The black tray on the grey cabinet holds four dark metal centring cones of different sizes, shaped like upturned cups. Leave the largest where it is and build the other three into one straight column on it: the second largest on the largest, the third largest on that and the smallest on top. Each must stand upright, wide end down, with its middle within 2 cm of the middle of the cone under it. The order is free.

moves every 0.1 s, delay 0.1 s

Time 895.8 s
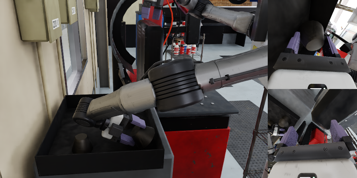C522 R522522541484599497558512581094e593510579 L506603406588546507546411504065e524542360

L508500500
L506498500
L503495500
hold
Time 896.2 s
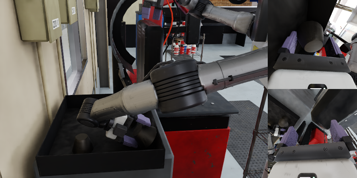C522 R522522541484599497558512581094e593510579 L509602406589545507545411504084e525541358

hold
hold
L498500500508504501500
L496501499517509502500
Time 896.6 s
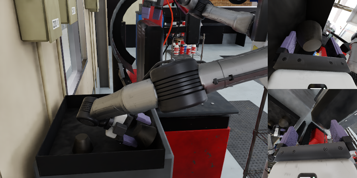C522 R522522541484599497558511581094e593510579 L509601406589545507545411503084e525541358

L496501499531516503500
L498501499543523504506
L500500500550526504500
L501500500552527504500e503510497
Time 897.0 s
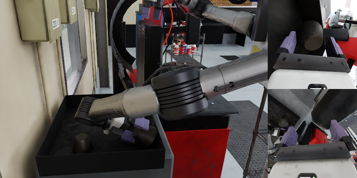C522 R522522541484599497558511581094e593510579 L508602406589546507543425450084e525545358

L500500500552527504500
L500500500549524505500e503505496
L501502499535513508500e504498488
L503503498521501510500
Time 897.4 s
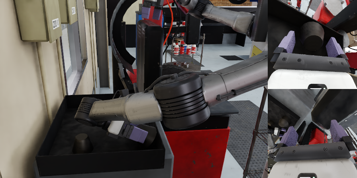C522 R522522541484599497558511581094e593510579 L508602406588546508519481404090e527549356

L503504498513495511500
L504505498512493511500
L503504499512492511500
L503503498511492511500
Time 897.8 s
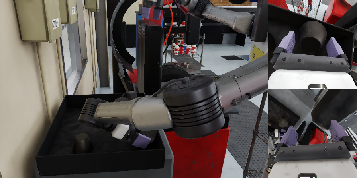C522 R522522541484599497558512581094e593510579 L509603405579556524526504404090e531547347

L504504500510494510500
L506507501508495508500
L508507503505497504500
L508507503
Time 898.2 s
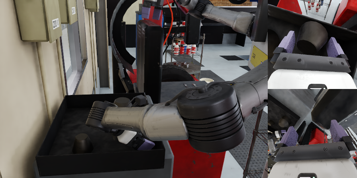C522 R522522541484599497558512581094e593510579 L511606405569561538533520408090e536548337

L505504503
hold
hold
L500500500500500500475
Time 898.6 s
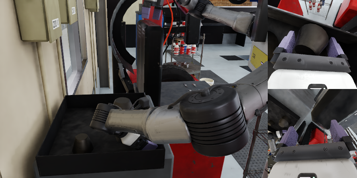C522 R522522541484599497558511581094e593510579 L513607406569561539533521408090e537549336

hold
hold
hold
hold
hold
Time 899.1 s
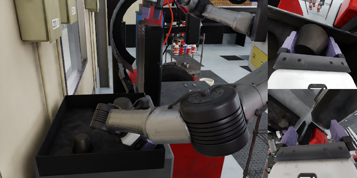C522 R522522541484599497558511581094e593510579 L513607406569561539533521408080e537549336

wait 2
L497490499
L494479499499499501500
L490471500498496505500
L489469500496492509500
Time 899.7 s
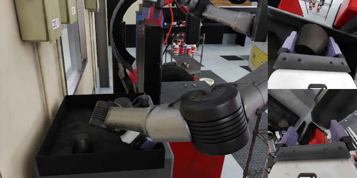C522 R522522541484599497558511581094e593510579 L512604406569561539533521408079e537547335

L489470500494489511500
L489472501494488512500
L488474506494488513500
L487476511494488513500
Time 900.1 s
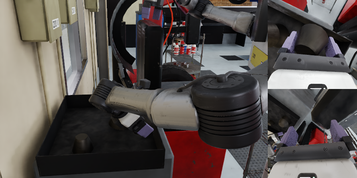C522 R522522541484599497558512581094e593510579 L508591406551575542544519412079e540538329

L486480517494488513500
L487485521494488513500
L488489524493488513500e491486510
L488492525493488512500e490486512
